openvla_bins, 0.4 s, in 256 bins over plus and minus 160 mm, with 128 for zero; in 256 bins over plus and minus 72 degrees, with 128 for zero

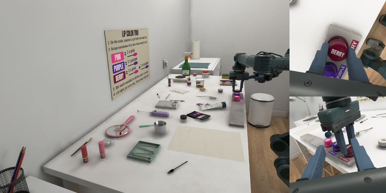R 716 -121 1320, -89 19 -40, -44 -25 86, 46. L 607 -43 1308, 5 94 32, 95 6 -31, 33. Base. Camera 458, -5 -95 -32

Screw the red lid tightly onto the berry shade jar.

128 128 128 128 128 128 106 128 128 128 132 195 151 3 128 128 128
